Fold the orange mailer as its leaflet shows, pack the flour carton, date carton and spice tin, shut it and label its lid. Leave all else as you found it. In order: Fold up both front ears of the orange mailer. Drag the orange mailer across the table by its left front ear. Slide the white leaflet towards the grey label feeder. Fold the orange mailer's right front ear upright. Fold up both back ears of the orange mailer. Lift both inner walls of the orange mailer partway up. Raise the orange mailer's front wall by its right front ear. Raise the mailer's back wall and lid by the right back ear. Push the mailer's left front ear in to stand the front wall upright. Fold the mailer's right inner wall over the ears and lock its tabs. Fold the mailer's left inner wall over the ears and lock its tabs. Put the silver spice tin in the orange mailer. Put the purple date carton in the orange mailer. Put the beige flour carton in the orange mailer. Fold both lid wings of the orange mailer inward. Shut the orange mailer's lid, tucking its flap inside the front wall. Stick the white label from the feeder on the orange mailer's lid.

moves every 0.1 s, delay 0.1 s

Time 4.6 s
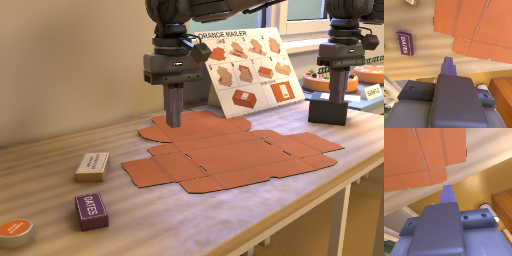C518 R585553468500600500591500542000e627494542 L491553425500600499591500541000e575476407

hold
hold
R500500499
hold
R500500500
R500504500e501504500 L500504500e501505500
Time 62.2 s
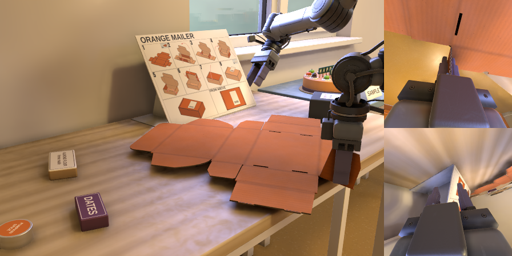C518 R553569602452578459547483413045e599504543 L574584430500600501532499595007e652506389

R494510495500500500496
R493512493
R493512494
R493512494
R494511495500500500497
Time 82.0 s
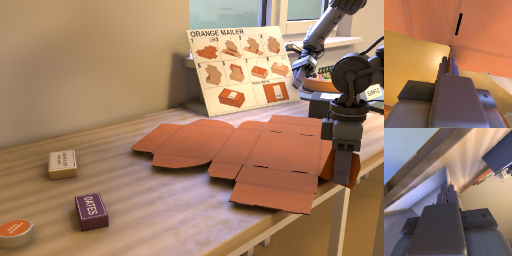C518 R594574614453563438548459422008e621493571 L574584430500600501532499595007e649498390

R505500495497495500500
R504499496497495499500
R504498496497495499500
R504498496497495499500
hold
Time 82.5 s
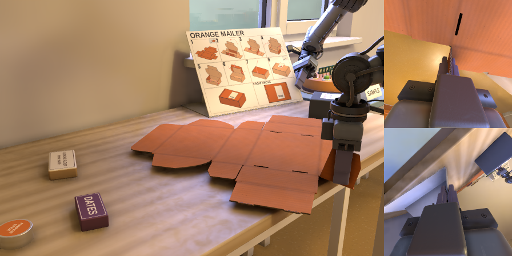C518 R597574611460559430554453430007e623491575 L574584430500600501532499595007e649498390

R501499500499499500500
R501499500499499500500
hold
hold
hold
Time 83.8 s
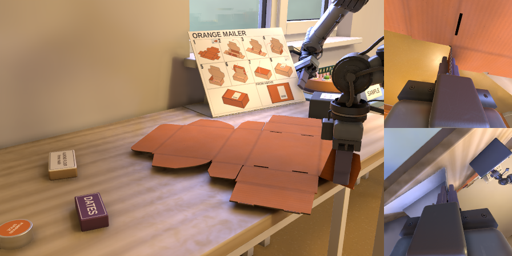C518 R598574609464558427557452433007e624491574 L574584430500600501532499595007e649498390

R502499495
R502499497499498500500
hold
hold
R500500499499500500525 L498500505500499500500
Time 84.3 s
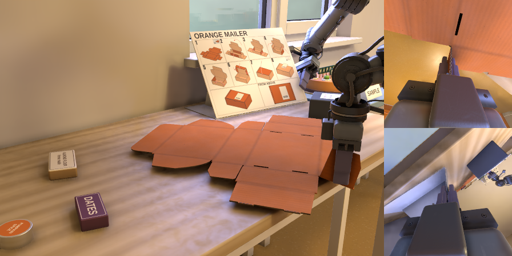C518 R599574607466558426558452435007e623493572 L574584430500600501532499595007e649498390

L496501510499497500500
L495501514499496501500
R501498502500500500500 L495501513500497501500
R506494509505505498500 L496501513500497501500
R511490516511510497500 L496501514500496501500
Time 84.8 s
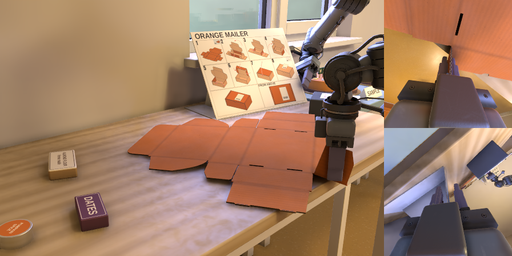C518 R600573608465559427557452433032e623493572 L573584435502600500528500596007e645500389

R513488518513512496500 L495501513499496501500
R512487518513511496500 L495502513500496501500
R507491513508507498500 L496502511
L497502508
R500499502500500500468e503500502
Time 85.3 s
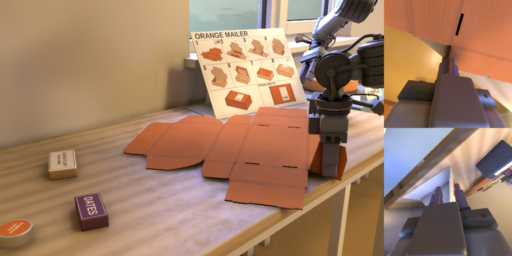C518 R605568615457573447541464416032e621499560 L571584439503600497524502597007e639502390

R501497499505495499500e504504493 L496503510501498502500
R504496496510490497500 L495503514501497502500
R504496493512487497500 L495504514501497503500
R505495494512486498500 L496507511501497503500
R505495494512485498500
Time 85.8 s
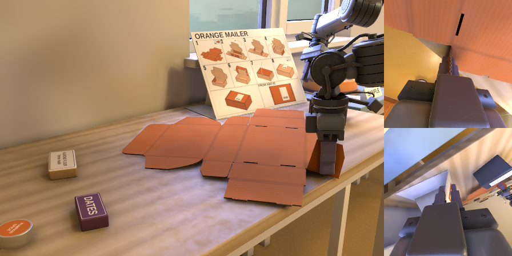C518 R607567612468582453553474419010e623502553 L571584441505600495522504597007e636503390

R504494495513485497500
R504494495512486497500
R504495495512486498500
R504495495512485498500
R504494495512485497500
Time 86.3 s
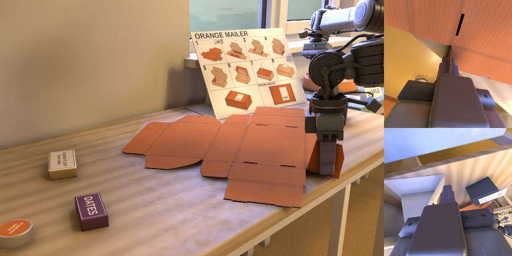C518 R610565607483593467573489433000e629506539 L571584441505600495522504597007e636503391

R504494496512486497500
R503494495512486498500
R501494492511485499500
R497494489510484499500
R492494485507483499500
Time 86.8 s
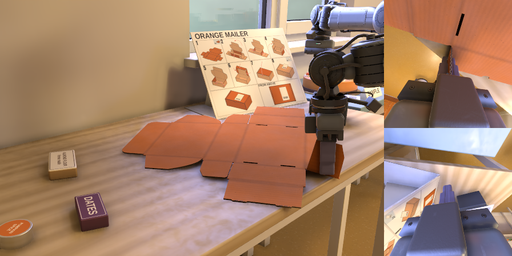C518 R612563602494599485589498455000e637508525 L571584441505600495522504597007e636503391

R488493481505482500500
R486493480504481500500
R486494479504481500500
R486494479504482501500
R485494479504482501500
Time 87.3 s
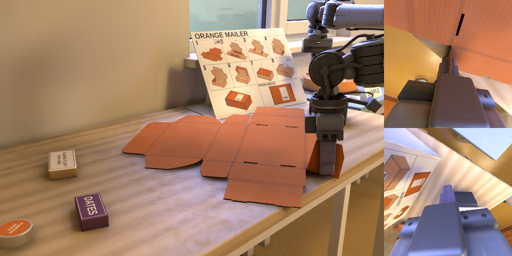C518 R605560588499600494600501492000e648506512 L571584441505600495522504597007e636503391

R485494479504481500500e523497493
R486494479504481500500e524496496
R486494479503481500500e520496496
R486495478503481501500e518496497
R488497478502482501500e518496497
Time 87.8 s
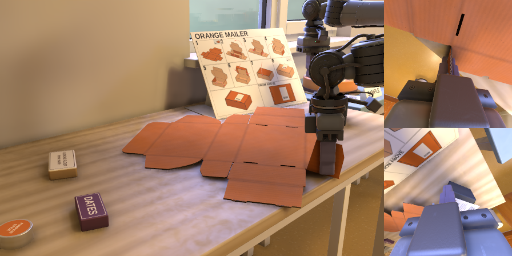C518 R598557575500600500597500525000e658505510 L571584441505600495522504597007e636503391

R489499477501481500500e515496499
R489500477501481500500
R490501476500481500500
R491502475500481500500
R490502475500481500500
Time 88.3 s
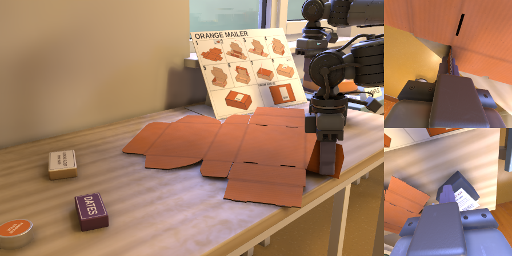C518 R592558558500600501580499560000e669502511 L571584441505600495522504597007e636503391

R491502476500481500500
R490501476500481500500
R491502476500482500500
R491502476500482500500
R491502476500481500500
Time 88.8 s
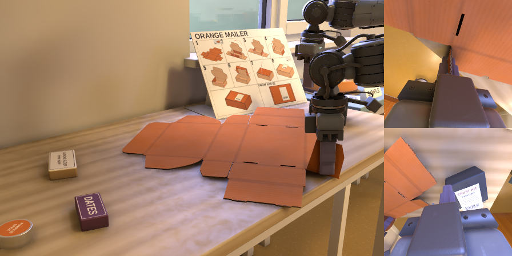C518 R587560543500600501553499585000e674501517 L571584441505600495522504597007e636503391

R490502476500481500500
R490504475500481500500
R491508474500481500500
R494522477500486500500
R497535481500493500500
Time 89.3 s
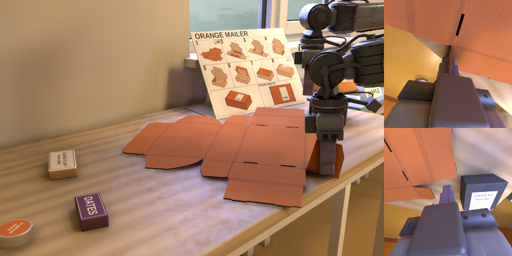C518 R583563529499600502524499597000e673502524 L571584441505600495522504597007e636503391

R500529490
R500513498
R499503502
hold
hold
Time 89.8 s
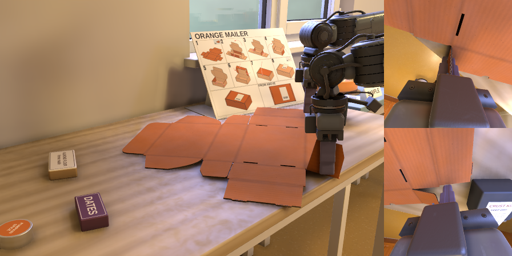C518 R583574523500600501520499598000e672503532 L571584441505600495522504597007e636503391

R500499504
hold
R499499505
R499499507
R500499507
hold
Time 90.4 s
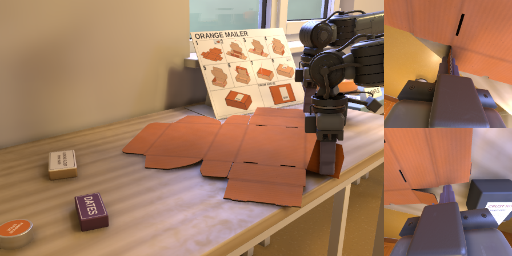C518 R583574524500600501520499598000e672503531 L571584441505600495522504597007e636503391

R499499504
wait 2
L496504510503498503500
L496501510503498502500
L496499509503498500500
L498498504502499498500
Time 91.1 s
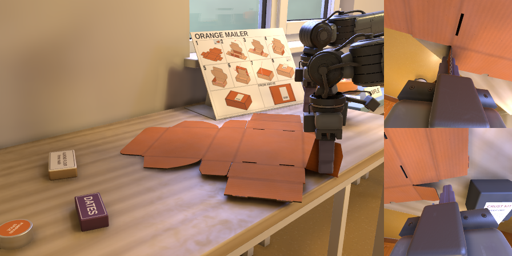C518 R583573526500600502520498598000e672503531 L570584443505600497521502598007e636504393

L500499500500500497500
L499502500499500498500
hold
hold
L500501500500500500500
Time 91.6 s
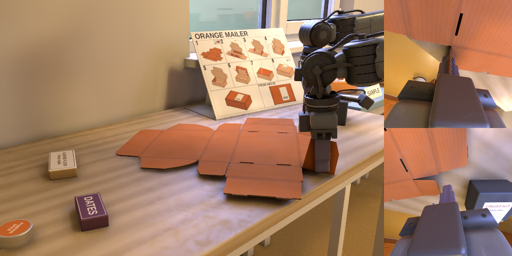C518 R583573526500600502520499598000e672503531 L569584444509600497520501598007e636504396

hold
L499500500
hold
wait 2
R498512496499500500500
R497524492498500500500
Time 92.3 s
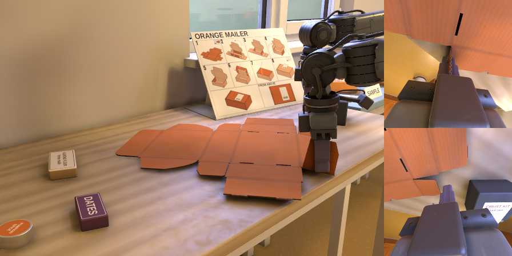C518 R583574525500600501520499598000e672503531 L569584444509600497521501598007e636504396

R497527494
R499525497
R499515495
R499504492
R498493492
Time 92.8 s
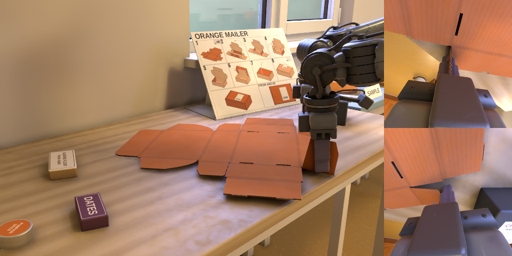C518 R582585522500600500520500598000e668504533 L569584444509600497520501598007e636504396

R498486491
R498483488
R497483485
R496485482 L500500502
R495488480
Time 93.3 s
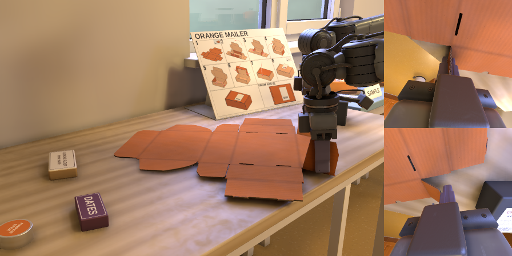C518 R581578516500600500521500598000e668504533 L569584444510599497520501598007e635504396

R494494475
R494500472
R494504472499500500500
R493504473498500500500
R494509475497500500500
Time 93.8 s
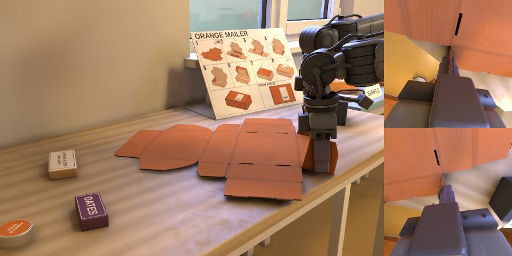C518 R578576501500600499520501598000e661506534 L569584444509600497520501598007e636504396

R495515478496500501500 L500500500500500500523
R497520482496500501500
R497523485497500501500
R498516491
R500506497499500500500 L499498500501501501500
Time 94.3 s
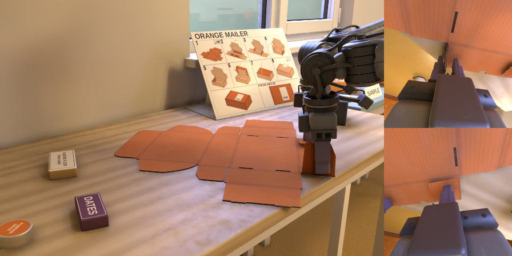C518 R576585493498600494520507598000e658507530 L569584444509600497520501598029e636504396

L494484501502501505500
R501506499 L489471503502500509500
L493478508502500507500
L500493513
L504500519
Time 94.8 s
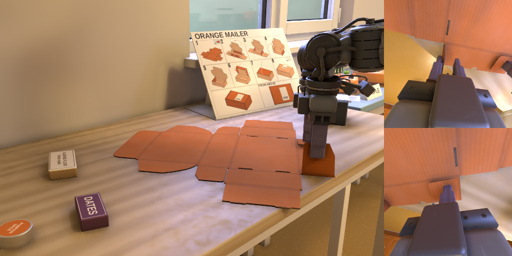C518 R576585493498600493520507598000e657507529 L566575447500600500521500598030e635503391

L505503522
L505509522
L504515520502500500500
L504521517
L504523514
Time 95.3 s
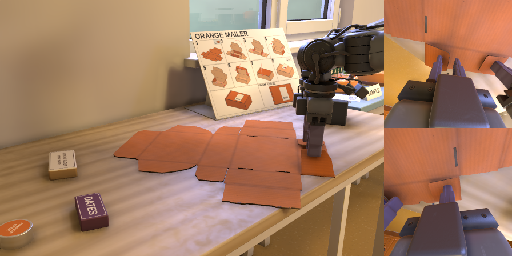C518 R576585493498600493520507598000e657507529 L569581459500600502521498598030e630505393

L502514508501500500500
R501503500 L501504502
R500486502502500500500 L499488500
R497467506504500499500 L494470497502500500469
R486460514504500499500 L481462490500500500500
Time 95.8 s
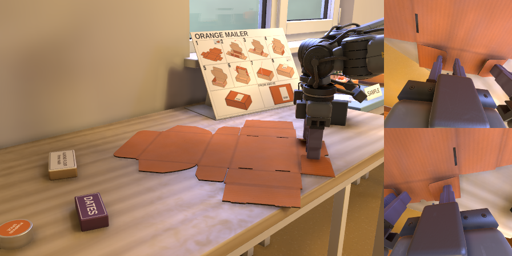C518 R575578494499600496520504598000e657507531 L568578460500600502521498598030e629506395

R475466521503500499500 L467466485
R465477523 L455477483499500500500
R460487524501500500500 L451488482498500500500
R459494529501500500500 L449494480
R461496535 L448495479
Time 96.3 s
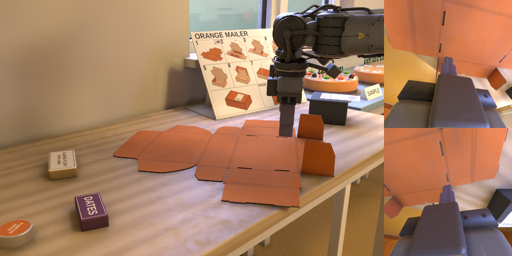C518 R557567507500600499520501598000e645508527 L545567451500600500521500598000e621508402

R464497538501500500500 L451496480
R468497536 L456497481
R479498523 L472499488
R492500509 L488500495
R501501502
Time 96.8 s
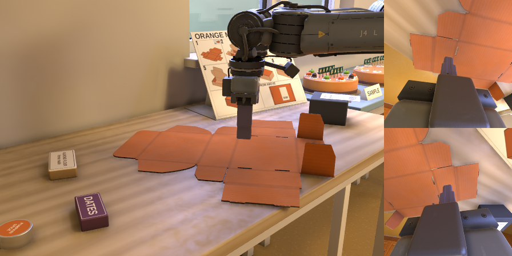C518 R543566521500600500520500598000e633508526 L526565443500600500521500598000e610508409

hold
hold
hold
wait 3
R500501498
R500501497
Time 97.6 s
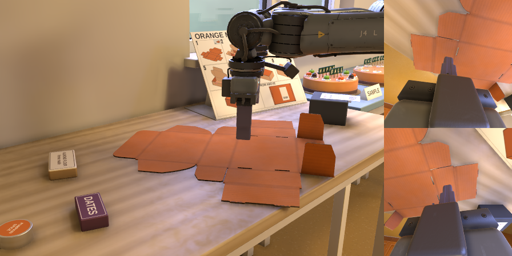C518 R543566521500600500520500598000e633508526 L526566443500600500521500598000e610508408

hold
hold
hold
R500498500 L500498500
R500492500e499491499 L500491500e500491500
R500484499e499482499 L500483500e500482500
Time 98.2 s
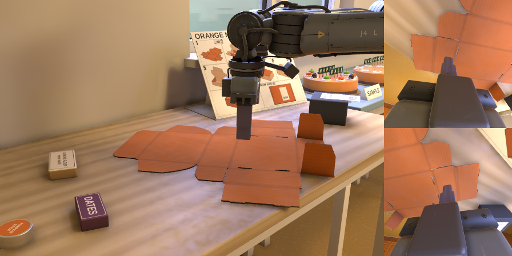C518 R543566520500600500520500598000e633508526 L526565443500600500521500598000e610508408

R499477500e500478499 L499477500e500478500
R500474500e500479499 L500475500e500479500
R500476500e500479499 L500476500e500479500
R500479500e500479500 L500479500e500479500
R500482500e500479500 L500481500e500479500
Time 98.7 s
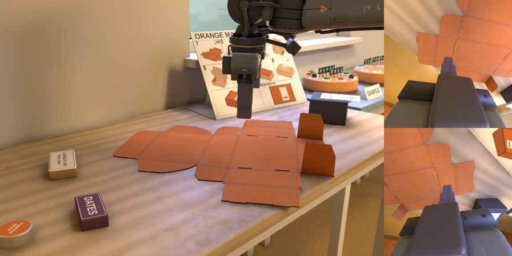C518 R543552520500600500520500598000e633494526 L526552443500600500521500598000e610495408

R500486500e500479501 L500485500e500479500
R500493500e500487501 L500493500e500487500
hold
hold
hold
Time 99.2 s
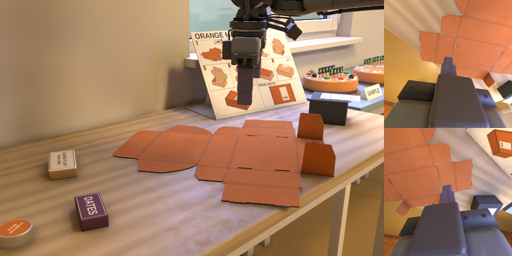C518 R543548520500600500520500598000e633489526 L526547443500600500521500598000e610489408

hold
hold
B503497509
B509493525
B514490537
B514490536
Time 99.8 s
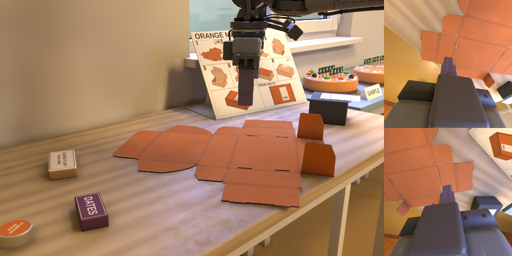C518 R539548518500600500516500599000e626489529 L526547440500600500516500599000e611489410

B509493523
hold
hold
hold
hold
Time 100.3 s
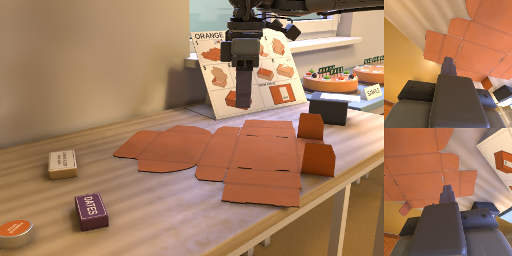C518 R533548515500600500510500599000e622489531 L525547437500600500511500599000e612489411

hold
hold
R497518511500502500500 L489519497500502500500
R495537523500504500500 L478537494500504500500
R493542529500505500500 L473543495500504500500
R493542526500505500500 L474542494500504500500
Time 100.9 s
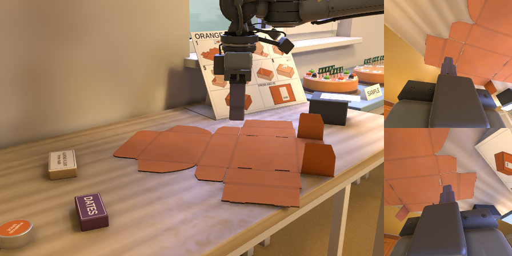C518 R532558522500600500514500599000e619489534 L519558435500600500514500599000e604489414

R494541525500504500500 L475541493500504500500
R495537524500504500500 L477537494500504500500
R497523515 L485523497
R498509506500501501500 L494509498500501501500
L500503498
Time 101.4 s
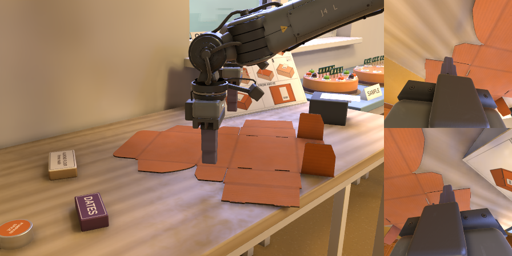C518 R528576533500600500520500598000e612487537 L507575432501600500520500598000e589485416

hold
hold
hold
R499519500 L499518501
R498535501 L499535501
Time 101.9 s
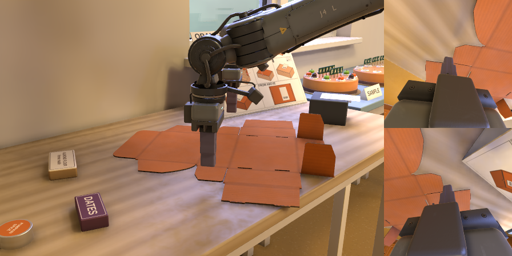C518 R529576533500600500521500598000e612487537 L508576432500600500520500598000e590486416

R498528500 L499528502
R499513497 L500514503
R499505493 L502505506
R498501490 L503501510
R498500489 L503500509
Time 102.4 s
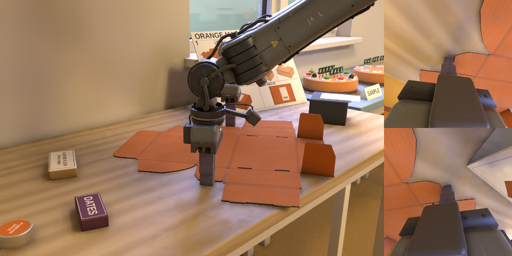C518 R528587533500600500521500598000e605485537 L507587433500600499520501598000e582482418

R499498494 L502498505
R499493494 L502493505
R499487493 L501487506
R499482491 L502482509
R498480489 L503480511
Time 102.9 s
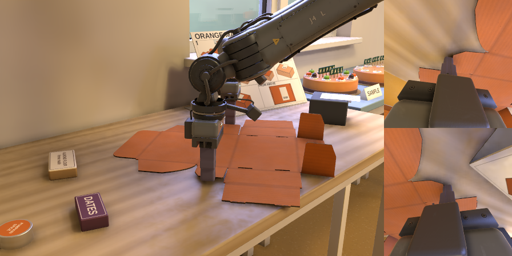C518 R528584531500600501521499598000e607486537 L508584434500600499520501598000e584484418

R497480486 L503481514
R497484487 L503484513
R501497502 L500497498
R505510518 L497510482
R505510519 L496510481
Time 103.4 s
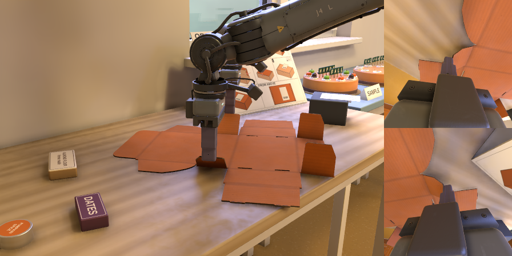C518 R527576528500600501521500598000e610487536 L508576437500600499521501598000e589485418

R501503509 L498504491
R500501503
hold
hold
hold
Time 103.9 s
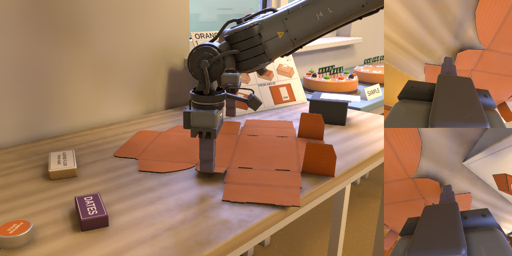C518 R528579533500600500521500598000e610487537 L507579432500600500520500598000e588485417

L505500522
L510500545
L513500557
L512502552
L509512540
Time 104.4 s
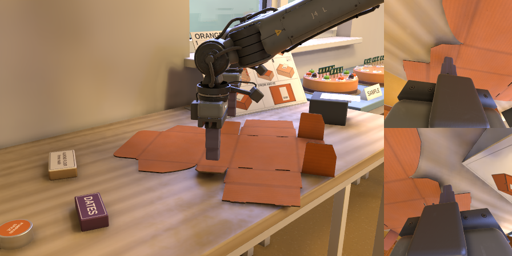C518 R528579534500600500521500598000e610487538 L511579451500600500520500598000e588484422

R500502499 L506521528
R500513497 L503519514
R501523495 L501511504
R500518492 L500505500
R499505491 L501504499
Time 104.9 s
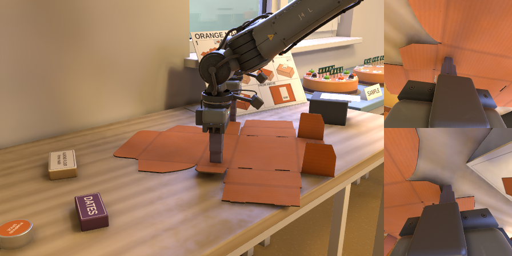C518 R528586531500600500521500598000e607486537 L513586461500600499520501598000e582480431

R498492492
R498483491
R497481487
R497482484
R496485481
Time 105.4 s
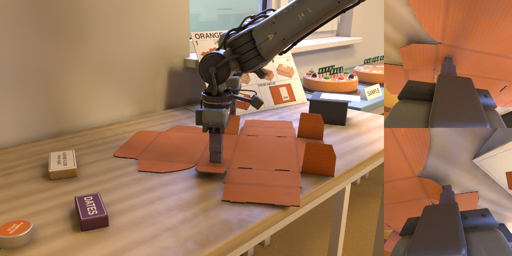C518 R527579527500600500521500598000e609486535 L513586461500600499520501598000e582480430

R495488477
R494495473
R494500472
R494501473499500500500
R495503473498500500500
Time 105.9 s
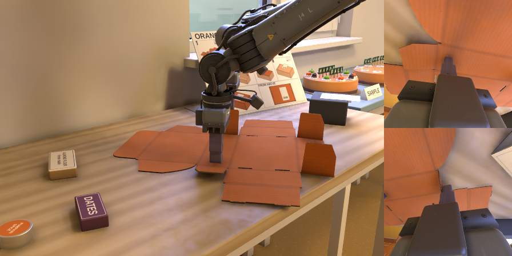C518 R525575514500600500521500598000e607486531 L513586461500600500520500598000e582480430

R496509476497500501500
R496515479496500501500
R497521482496500501500
R497523485497500501500 L501501499
R498515492 L500487497
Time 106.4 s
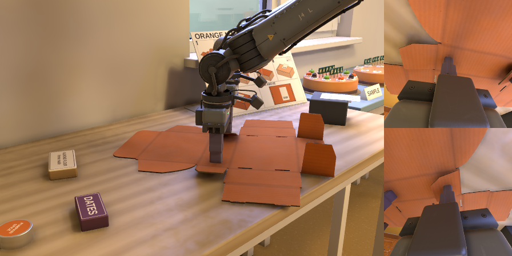C518 R522583503499600494521506598000e600483525 L513586461500600500520500598000e582480430

R499505497 L499473491
R503506499 L496478477
L493491463
R503507499 L491499456
L491501455
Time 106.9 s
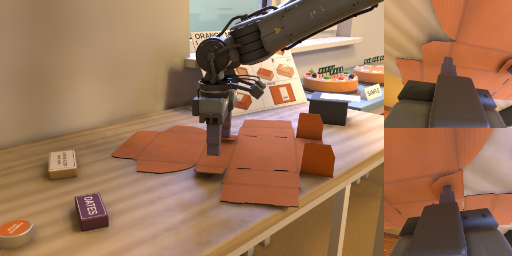C518 R521585501498600493521507598000e597481523 L511578450500600500520500598000e589484424

L491500456
L492502460
L496515478
L500525498
L502518508
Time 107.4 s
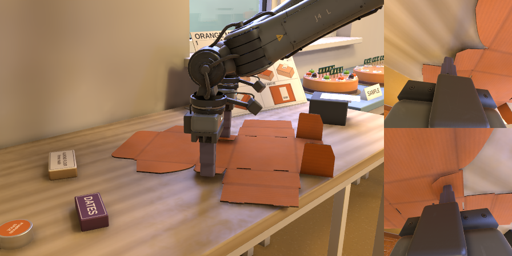C518 R521585501498600493521507598000e597481523 L508584433500600500520500598000e584484418

L502505509
L503492511
L503484514
L504482517
L505483520
